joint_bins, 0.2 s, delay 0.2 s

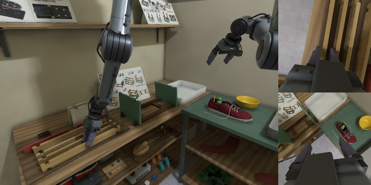R joints -29 -5 5 136 -60 -69 25, 329 -135 405, 49 28 -83, 50 -87 0, 94. L joints -32 -4 35 69 12 -51 109, -79 469 49, -39 20 -90, 46 89 0, 36. Torso joints 778. Base. Camera -595 -2 565, 88 31 -37, 32 -95 -3

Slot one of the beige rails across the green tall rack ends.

128 128 128 128 128 128 128 255 129 128 128 127 128 128 128 97 128 128 128 128
